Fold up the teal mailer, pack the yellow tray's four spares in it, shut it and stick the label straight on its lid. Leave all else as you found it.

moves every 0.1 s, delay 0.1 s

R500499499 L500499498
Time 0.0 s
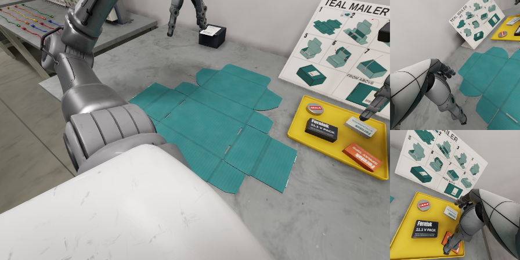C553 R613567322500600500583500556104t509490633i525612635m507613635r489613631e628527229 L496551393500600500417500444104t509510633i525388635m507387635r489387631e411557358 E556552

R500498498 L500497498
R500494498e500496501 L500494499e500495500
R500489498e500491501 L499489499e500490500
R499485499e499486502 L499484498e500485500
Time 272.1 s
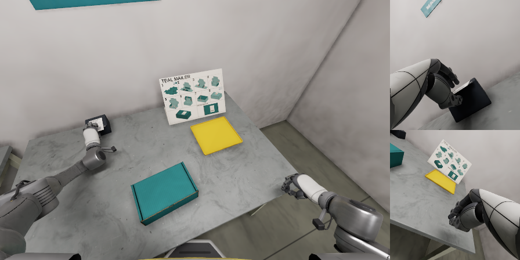C549 R597661309494598520474479594000t518547633i526557636m507555634r489545565e648584206 L356674401461557572526582449029t515472634i525426635m507427635r489426632e386615283 E500549

Lt501494500i500504500m500505500r500506500
Li500504500m500505500
Lt501495500i500504500m500505500r500506500
Lt501495500i500504500m500505500r500506500
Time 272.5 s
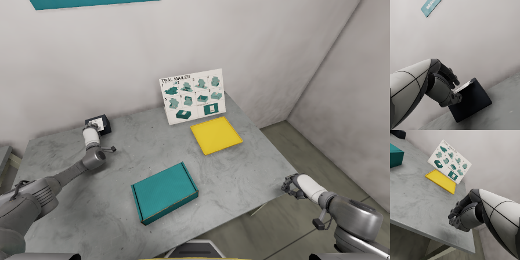C549 R597661309494598520474479594000t518547633i526557636m507555634r489545565e648584206 L356674401461557572527582449019t516466634i525430635m507432635r489432632e386615283 E500549

Li500504500m500505500r500506500
Lt501495500i500505500m500505500r500506500
Lt501495500i500505500m500505500r500506500
Li500505500m500505500r500506500
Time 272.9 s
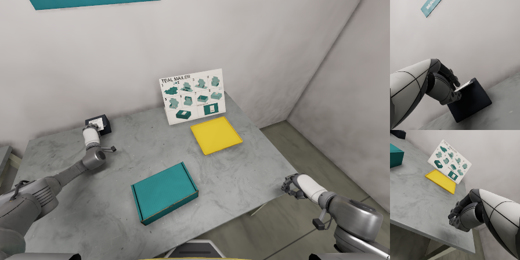C549 R597661309494598520474479594000t518547633i526557636m507555634r489545565e648584206 L356674401461557572527582449007t517460635i525436635m507438636r489439632e386615283 E500549

Lt501495500i500505500m500506500r500505500
Lt501495500i500505500m500506500
Li500505500m500500499
Lt501497499m499503499r500502499
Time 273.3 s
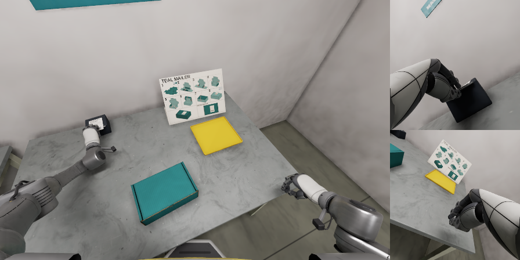C549 R597661310494598520474479594000t518547633i526557636m507555634r489545565e648584207 L356674401461557572526582449001t517459636i525441636m507441637r489443632e386615283 E500549

Lt501493498i499502499m499505498
Lt501489496i499504498m499506498r500503499
L500500499t502485495i499505498
Lt501486495i499505498m500506497
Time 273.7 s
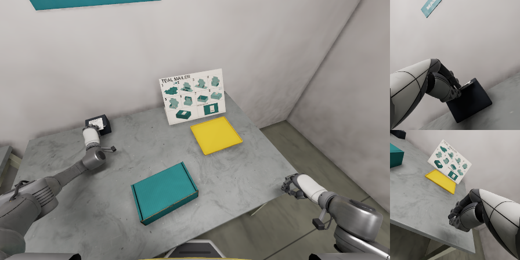C549 R597661310494598520474479594000t518547633i526557636m507555634r489545565e648584207 L356674401461557572526582450000t517457635i525442635m506442636r489444632e386615283 E500549

Lt501487496r500503499
Lt501488496
Lt501488496
Lt501489496
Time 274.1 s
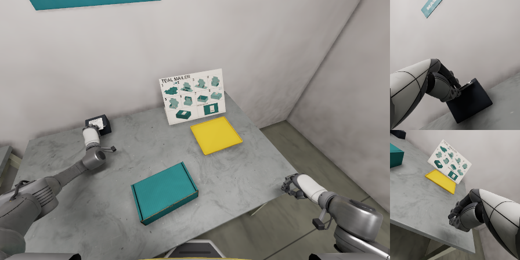C549 R597661310494598520474479594000t518547633i526557636m507555634r489545565e648584207 L356674401461557572526582450000t517457635i525442635m507442636r489444632e386615283 E500549

L500500499t500489496
L500496499t500489496i499505498
L500492499t500489496
L500489499t500489496r500504498
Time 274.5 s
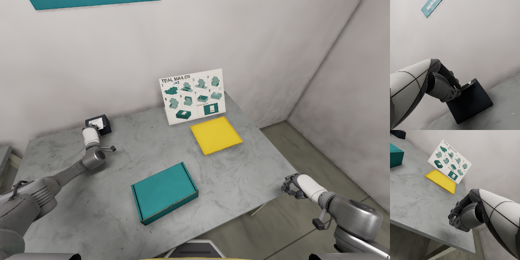C549 R597661309494598520474479594000t518547633i526557636m507555634r489545565e648584206 L356673401461557572526582449000t517456634i524443635m507443636r489444632e385615282 E500549

L501485498t500490496
L501473498t500490497r500501499
L501461498t499491497i499505498
L501456498t499491497
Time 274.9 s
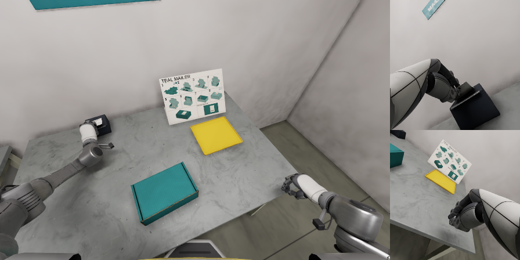C549 R597661309494598520474479594000t518547633i526557636m507555634r489545565e648584206 L356662401461557572527582449000t518455634i524442635m507443636r489447630e378611277 E500549

L501456497t499491497
L501456497t499491497
L501459497t499491497
L501474498t499491497
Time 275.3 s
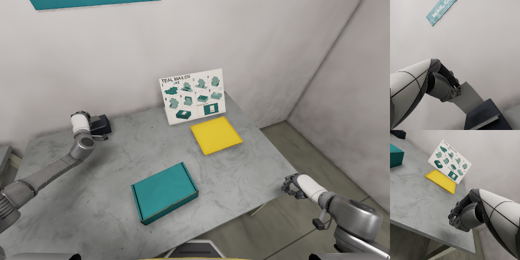C549 R597661309494598520474479594000t518547633i526557636m507555634r489545565e648584206 L357644400461558572527582449000t518455634i524442635m507443636r489447630e370606270 E500549

L501490498t499491497
Lt498491497
Lt498491497
Lt498491497
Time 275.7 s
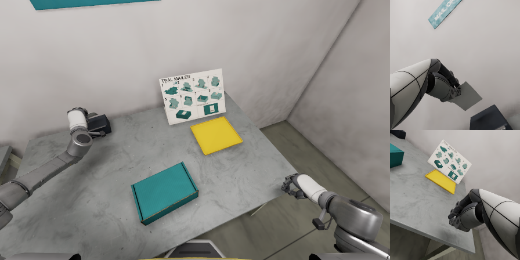C549 R597661309494598520474479594000t518547633i526557636m507555634r489545565e648584206 L357642399461557572527582449000t518455634i524442635m507443636r489447630e369606269 E500549

L500499499t498491497
Lt498491497
L501499500t498491497
Lt498491497
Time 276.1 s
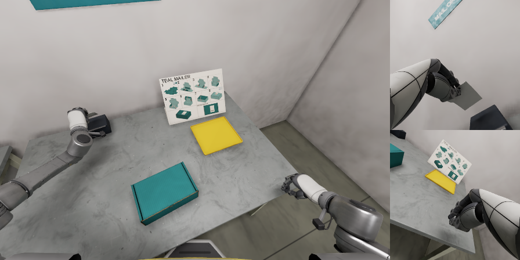C549 R597661309494598520474479594000t518547633i526557636m507555634r489545565e648584207 L357642400461557572527582449000t518455634i524442635m507443636r489447630e369606270 E500549

Lt497491497
Lt497491497
Lt497491497
Lt497491497 B498499504
Lt497491497 B491496516
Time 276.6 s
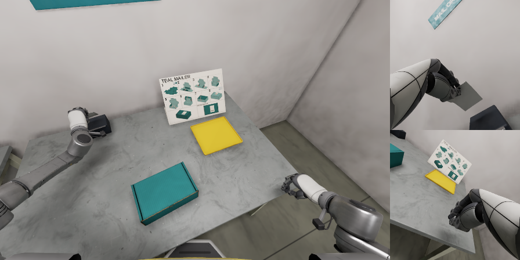C549 R597661309494598520474479594000t518547633i526557636m507555634r489545565e648584206 L357642400461557572527582449000t518455634i524442635m507443636r489447630e369606269 E500549

L500498498t497492497 B482492532
Lt497492497 B474487547
Lt496492497 B468484559
Lt496492497 B464482567
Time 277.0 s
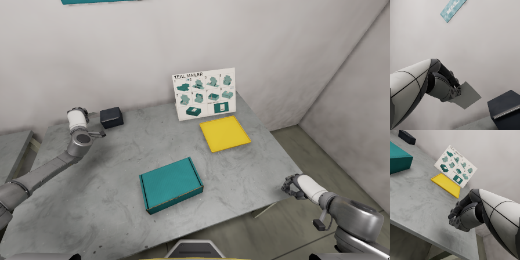C549 R597661309494598520474479594000t518547633i526557636m507555634r489545565e648584205 L357642399461557572527582449000t518455634i524442635m507443636r489447630e370605268 E500549

Lt496492497m500504498 B462481570
Lt496491497 B464482567
Lt496491497 B468484559
Lt496492497 B475487547
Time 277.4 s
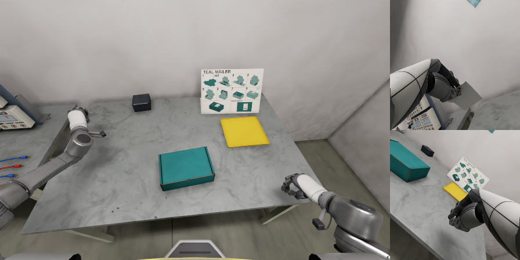C549 R597661310494598520474479594000t518547633i526557636m507555634r489545565e648584208 L357642400461557572527582449000t518455634i524442635m507443636r489447630e369606271 E500549

Lt496492497 B483492532
Lt496492497 B492496515
Lt496491497
Lt496491497
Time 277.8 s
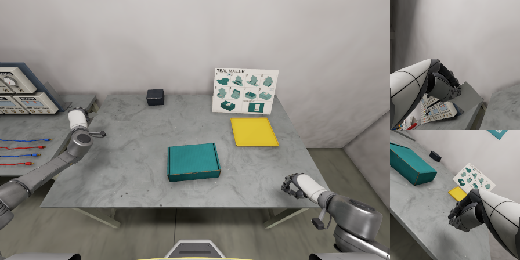C549 R597661310494598520474479594000t518547633i526557636m507555634r489545565e648584208 L357642400461557572526582449000t518455634i524442635m507443636r489447630e369606271 E500549

Lt496491497
R500499498 Lt496492497
Lt496492497
Lt496491497
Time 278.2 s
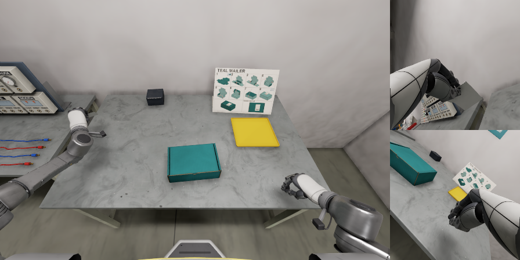C549 R597661309494598520474479594000t518547633i526557636m507555634r489545565e648584206 L357642400461557572527582449000t518455634i524442635m507443636r489447630e369606270 E500549

Lt496491497
Lt496491497
Lt496492497
Lt496492497
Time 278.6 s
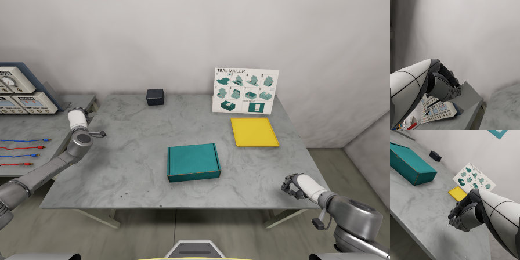C549 R597661310494598520474479594000t518547633i526557636m507555634r489545565e648584206 L357642400461557572527582449000t518455634i524442635m507443636r489447630e369606269 E500549

R492499505500497500500 L510498494t496492497
R476497518499492500500 L529499487501502500500t496491497
R464496529498488500500 L545500482502504500500t496491497
R460495534498486499500 L551501480502504501500t496491497e504511487
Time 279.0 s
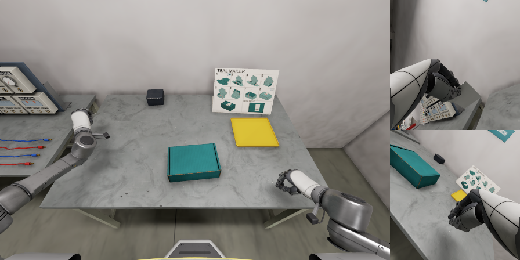C549 R588661317493598518465480591000t518547633i526557636m507555634r489545565e651585220 L368642396463556574525583450000t518455634i524442635m507443636r489447630e370608266 E500549

R459495534498485499500 L551500480502504501500t496492497e505511489
R459494533498485500500 L551499479502504501500t496492497e507513490
R459494532498485500500 L551499478502504500500t496491497e509514491
R458494532498486500500 L551499479503505500500t496491497e510514493
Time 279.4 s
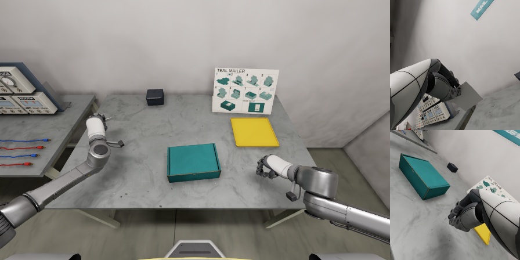C549 R571660331491599514446484582000t518547633i526557636m507555634r489545565e651587247 L390642387466554577522584450000t518455634i524442635m507443636r489447630e372614261 E500549

R458494533498486500500 L551500479503505501500t496491497e512515494
R458495533498485500500 L551500479502504501500t496492497e514516496
R458494533498485500500 L551500479502504500500t496492497e516516497
R458494533498486500500 L551500479502504500500t496491497e517517497
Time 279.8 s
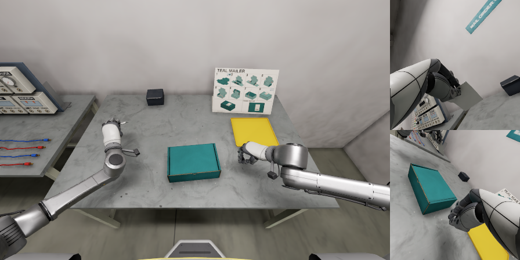C549 R553658345489599508429486569000t518547633i526557636m507555634r489545565e644586273 L411642378471551581518586452000t518455634i524442635m507443636r489447630e378620258 E500549

R458494533498486500500 L550500479502504500500t496491497e518517498
R458495533498486500500 L551500479502505501500t496491497
R458494533498486500500 L551500480502505501500t496492497
R458494532498486499500 L550499480502504500500t496492497
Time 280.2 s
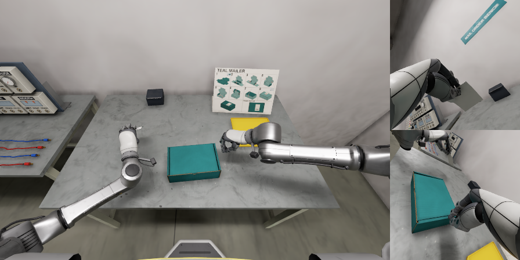C549 R535657359488599503416488554000t518547633i526557636m507555634r489545565e631579299 L433642370475549584514587453000t518455634i524442635m507443636r489447630e386628256 E500549

R466495526499488499500 L550500479502504500500t496491497e524516501
R483496513 L550499479502504500500t496491497e524514503
R496497502 L551499479503505500500t496491497e526514503
L552499478503505501500t496492497e527515502
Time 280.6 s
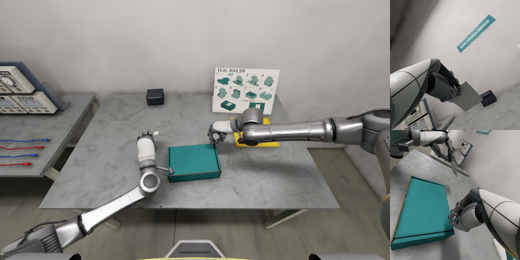C549 R526656366489599500411490544000t518547633i526557636m507555634r489545565e622573310 L455642361480546586512589455000t518455634i524442635m507443636r489447630e397634256 E500549

R501499498 L552499478502504501500t496492497e529514502
L550499480501504500500t496491497
L550500481501504500500t496491497
L549500480502504501500t496491497
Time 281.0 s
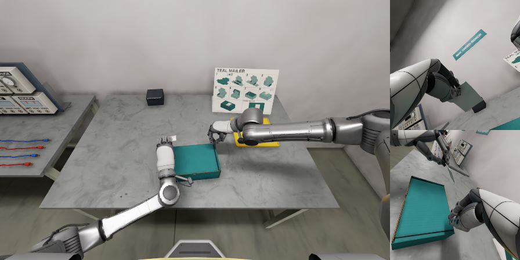C549 R526656366489599500411490545000t518547633i526557636m507555634r489545565e621573311 L477642353484544588508590457000t518455634i524442635m507443636r489447630e410640256 E500549

L550500479502505501500t496492497
L550500479502505500500t496492497e531508504
L546505485502504500500t496491497
L537516496501504500500t496491497
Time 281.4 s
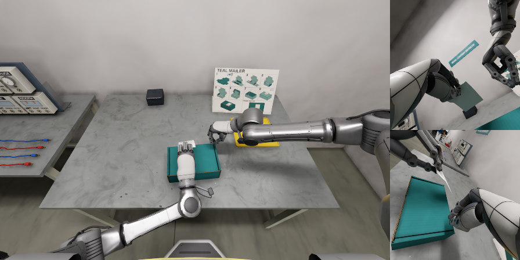C549 R526656366489599500411490545000t518547633i526557636m507555634r489545565e621573311 L498642346489541591505591460000t518455634i524442635m507443636r489447630e424644257 E500549

L525519504t496491497
L510511503t496492497
L501503500500501500500t496492497
Lt496491497
